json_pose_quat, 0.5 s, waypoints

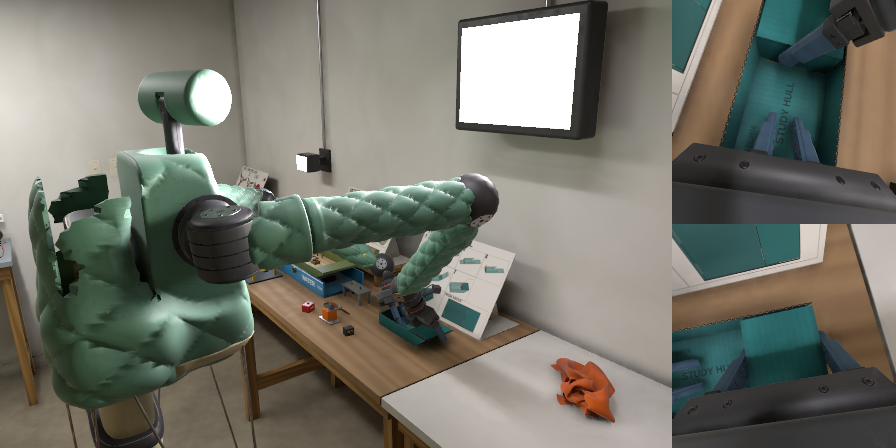R 800 -7 28, 50 -6 -86, 1 -100 7, 86. L 787 129 17, 1 -58 -81, -100 -2 0, 21. Base. Camera -207 -1162 832, 48 83 -27, 86 -51 -4
{"right": {"position": [0.800, -0.007, 0.028], "rotation": [0.033, 0.965, 0.015, 0.258], "gripper": 0.086}, "left": {"position": [0.787, 0.129, 0.017], "rotation": [0.212, 0.678, -0.669, 0.218], "gripper": 0.021}, "base": [0.000, 0.000, 0.000]}

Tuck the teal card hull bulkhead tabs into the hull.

{"right": {"position": [0.801, -0.009, 0.021], "rotation": [0.035, 0.965, 0.016, 0.258], "gripper": 0.102}, "left": {"position": [0.786, 0.129, 0.008], "rotation": [0.211, 0.679, -0.669, 0.215]}}
